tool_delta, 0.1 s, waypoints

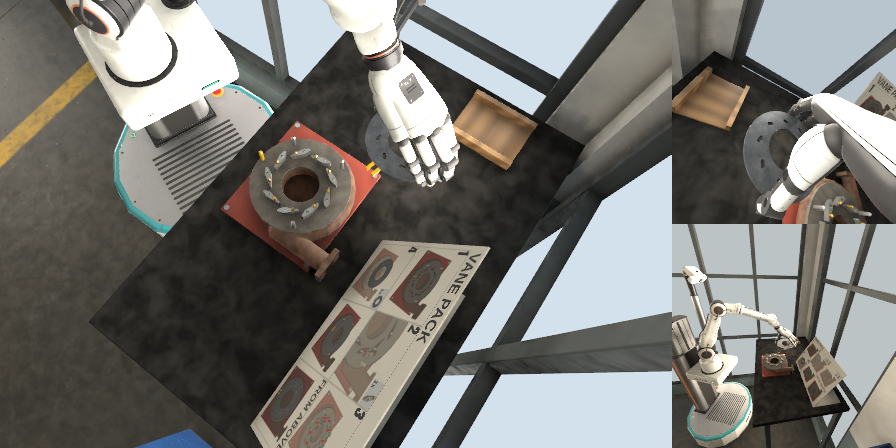R 146 792 445, 1 100 1, 65 0 -76, 136, tips 22 -24 169, 30 162 169, 6 163 169, -18 158 168, -39 152 143. Base. Camera 881, 0 95 32, 100 0 0

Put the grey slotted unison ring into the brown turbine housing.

R455483496501498532500t498526506i499486505m500491502r501494502l499502498 B500500500
